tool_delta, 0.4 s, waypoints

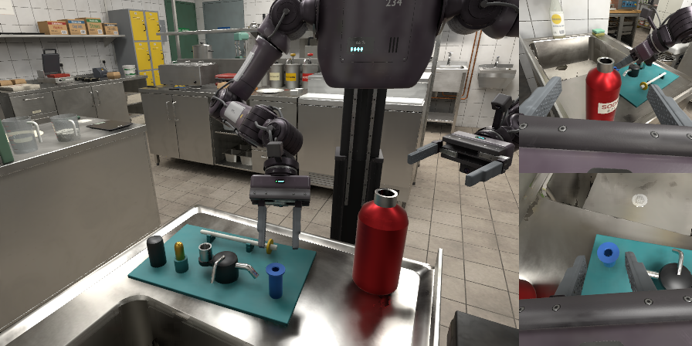R 25 334 488, -8 73 -68, -99 0 11, 49. L 331 225 556, -89 17 -42, -43 -1 90, 110. Base. Camera 1299, -1 38 93, 100 3 0

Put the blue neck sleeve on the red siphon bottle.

R498504542 L500501500 B500500500
